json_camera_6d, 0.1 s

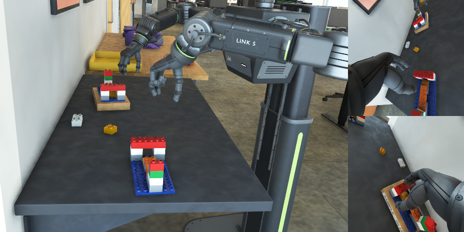R -173 -178 1364, -7 93 35, -71 20 -68, 52, tips 12 7 104, 20 71 105, 5 71 105, -8 33 56, -18 33 50. L -20 -57 877, -8 94 35, 78 27 -56, 51, tips 13 -7 104, 20 -71 105, 5 -72 106, -8 -34 55, -18 -33 50. Base. Camera 465, 7 -94 -35
{"right": {"position": [-0.173, -0.178, 1.364], "rotation": [0.701, 0.298, -0.647, -0.709, 0.196, -0.677], "gripper": 0.052, "thumb": [0.012, 0.007, 0.104], "index": [0.020, 0.071, 0.105], "middle": [0.005, 0.071, 0.105], "ring": [-0.008, 0.033, 0.056], "little": [-0.018, 0.033, 0.050]}, "left": {"position": [-0.020, -0.057, 0.877], "rotation": [0.621, -0.227, 0.750, 0.780, 0.272, -0.563], "gripper": 0.051, "thumb": [0.013, -0.007, 0.104], "index": [0.020, -0.071, 0.105], "middle": [0.005, -0.072, 0.106], "ring": [-0.008, -0.034, 0.055], "little": [-0.018, -0.033, 0.050]}, "base": [0.000, 0.000, 0.000]}

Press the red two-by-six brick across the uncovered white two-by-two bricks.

{"right": {"position": [-0.173, -0.178, 1.364], "rotation": [0.701, 0.298, -0.648, -0.709, 0.196, -0.678], "gripper": 0.052, "thumb": [0.012, 0.007, 0.104], "index": [0.020, 0.072, 0.105], "middle": [0.005, 0.071, 0.105], "ring": [-0.008, 0.034, 0.055], "little": [-0.017, 0.033, 0.050]}, "left": {"position": [-0.019, -0.056, 0.877], "rotation": [0.622, -0.227, 0.749, 0.779, 0.272, -0.565], "gripper": 0.052, "thumb": [0.013, -0.007, 0.104], "index": [0.020, -0.071, 0.105], "middle": [0.005, -0.072, 0.106], "ring": [-0.008, -0.034, 0.055], "little": [-0.018, -0.033, 0.050]}, "base": [0.000, 0.000, 0.000]}
